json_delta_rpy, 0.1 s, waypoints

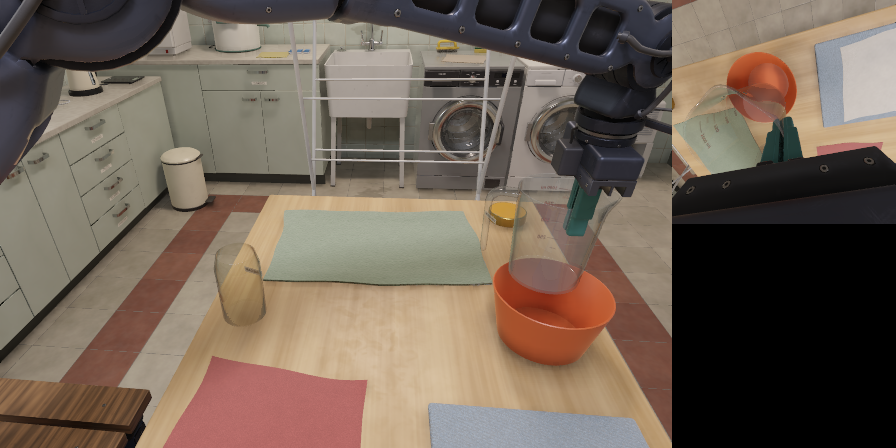R 917 377 258, 0 6 -100, 0 -100 -6, 3. Camera 669 -157 560, -11 86 -50, 99 11 -3

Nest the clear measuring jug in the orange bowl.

{"arm": {"position": {"x": 17.3, "y": 4.1, "z": -22.4}, "rotation": {"roll": 0.1, "pitch": -0.3, "yaw": 0.0}, "grip": 0.00}}
